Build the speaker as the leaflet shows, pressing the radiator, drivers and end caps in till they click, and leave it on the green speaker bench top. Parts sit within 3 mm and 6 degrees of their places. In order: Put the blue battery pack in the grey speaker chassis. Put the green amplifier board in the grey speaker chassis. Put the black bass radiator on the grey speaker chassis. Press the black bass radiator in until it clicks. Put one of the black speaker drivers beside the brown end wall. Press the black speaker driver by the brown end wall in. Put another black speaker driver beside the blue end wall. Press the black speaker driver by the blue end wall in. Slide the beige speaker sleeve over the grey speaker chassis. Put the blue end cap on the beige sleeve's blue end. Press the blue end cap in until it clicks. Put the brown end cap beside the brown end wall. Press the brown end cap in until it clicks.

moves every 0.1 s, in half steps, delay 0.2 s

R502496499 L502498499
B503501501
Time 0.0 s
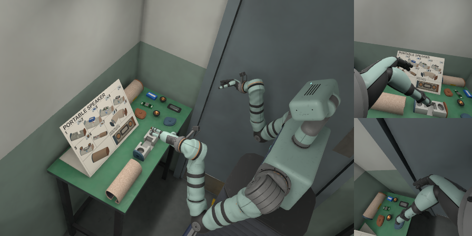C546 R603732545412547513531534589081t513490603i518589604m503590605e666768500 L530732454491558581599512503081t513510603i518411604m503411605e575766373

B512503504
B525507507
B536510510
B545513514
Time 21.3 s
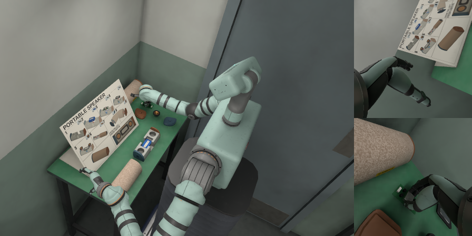C546 R512811574500600500530500595020t513523604i518556605m503556605e573761520 L455781414442579519546551428081t513510603i518411604m503411605e526741326

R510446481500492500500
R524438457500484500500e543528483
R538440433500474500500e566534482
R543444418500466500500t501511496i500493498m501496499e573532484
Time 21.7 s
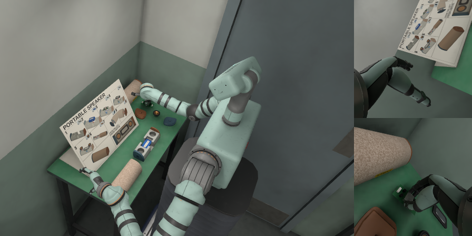C546 R513805572500600500527500596020t513523604i517555605m503555605e575763518 L455781414442579519546551428081t513510603i518411604m503411605e526741326

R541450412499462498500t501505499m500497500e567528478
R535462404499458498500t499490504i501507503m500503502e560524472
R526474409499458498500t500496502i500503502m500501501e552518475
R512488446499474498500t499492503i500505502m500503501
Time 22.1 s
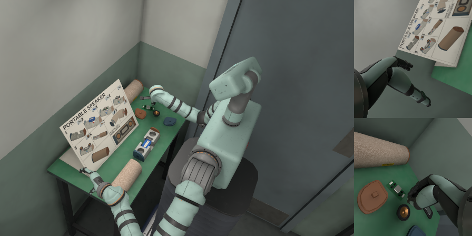C546 R521793555499600501503499600000t514536600i517546602m504549603e590770514 L456781414442579519546552428081t513510603i518411604m503411605e526741326

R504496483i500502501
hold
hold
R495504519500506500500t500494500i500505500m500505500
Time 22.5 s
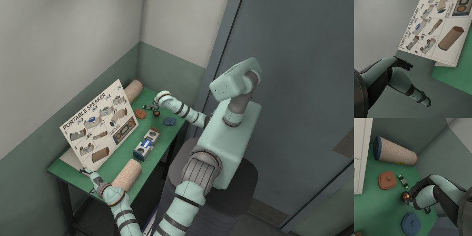C546 R524790543500600501484499599010t513529604i517551605m503552605e598772511 L455781414442579519546552428081t513510603i518411604m503411605e526741326

R486510540500512500500t500489500i500510500m500510500
R479518559500518500500t500485500i500515500m500515500
R475522570500522500500t500488500
R475522573501524502500
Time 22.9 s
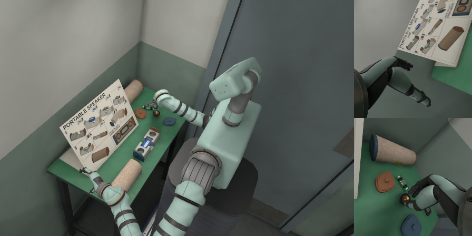C546 R522791547500600500488500599021t513523604i517556605m503556605e595771513 L455781414442579519546552428081t513510603i518411604m503411605e526741326

R475522570501522502500e462474539
R482518556501518502500
R487510541501514502500
R494504521
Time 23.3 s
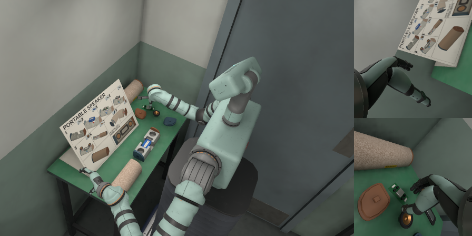C546 R516797562501600500505500600044t513512604i518567605m503568605e586767520 L455781414442579519546551428081t513510603i518411604m503411605e526741326

hold
R503496500
hold
R503502500
